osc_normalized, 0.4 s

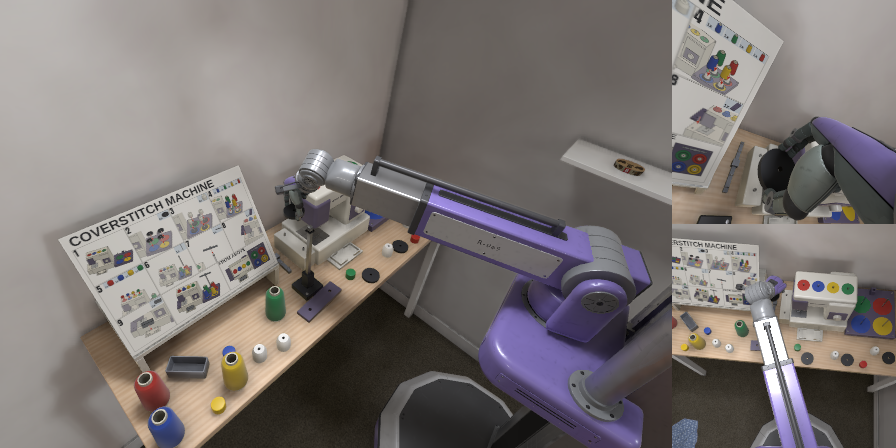R 730 128 275, -1 1 -100, 89 -46 -1, 52, tips 15 13 122, 24 81 123, 6 80 123, -8 28 65, -17 31 56. Base. Camera 203 705 921, 41 -63 -66, -79 -61 8

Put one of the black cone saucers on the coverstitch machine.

[0.054, -0.553, 0.213, 0.004, 0.005, 0.219, 0.19, 0.000, 0.000, 0.000, 0.000, 0.000, 0.000, 0.000, 0.000, 0.000, 0.000, 0.000, 0.000, 0.000, 0.000, 0.000, 0.000, 0.000, 0.000]
